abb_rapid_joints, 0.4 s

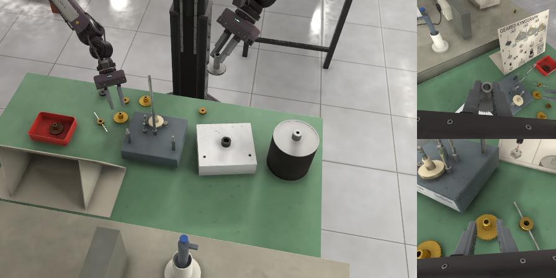R joints 42 64 -113 109 28 -18 -123, 391 -172 812, 64 41 -64, 54 -84 0, 30. L joints 94 87 -75 135 -55 0 -73, 481 200 1209, 62 -45 -65, -59 -81 0, 17. Torso joints 816. Base. Camera 1376 309 2025, -59 -8 -80, -18 98 4
T_ROB_R: MoveAbsJ [41.6,64.1,-112.8,109.1,27.5,-18.5,-122.5], vmax, fine, tool0;
T_ROB_R: g_MoveTo 30.1;
T_ROB_L: MoveAbsJ [94.0,86.7,-75.3,134.6,-54.5,0.5,-73.3], vmax, fine, tool0;
T_ROB_L: g_MoveTo 16.9;
Set_torso [816.3];
Set_base [0.0,0.0,0.0];

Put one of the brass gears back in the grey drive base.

T_ROB_R: MoveAbsJ [41.0,61.7,-112.2,106.6,27.9,-18.7,-121.5], vmax, fine, tool0;
T_ROB_L: MoveAbsJ [93.9,86.7,-75.3,134.6,-54.5,0.5,-73.3], vmax, fine, tool0;
T_ROB_L: g_MoveTo 0.0;
Set_base [-0.2,-0.1,0.0];
